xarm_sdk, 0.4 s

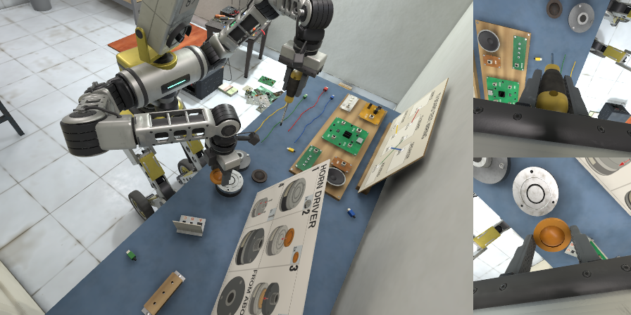R 446 -108 916, -1 -1 -100, 96 -27 0, 54. L 451 166 1092, 0 0 -100, -99 -14 0, 32. Base. Camera 749 -440 1538, -39 51 -77, 71 69 10
right.set_servo_cartesian([445.8, -108.4, 916.5, -179.8, 0.4, 74.5])
right.set_gripper_position(416)
left.set_servo_cartesian([450.8, 165.9, 1091.5, 179.9, -0.3, -82.0])
left.set_gripper_position(249)
base.move(0.0, 0.0, 0.0)

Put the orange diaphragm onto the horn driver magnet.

right.set_servo_cartesian([443.7, -50.1, 895.2, -179.9, -0.3, 74.9])
right.set_gripper_position(392)
left.set_servo_cartesian([450.6, 165.8, 1092.0, 179.9, -0.3, -82.0])
left.set_gripper_position(136)
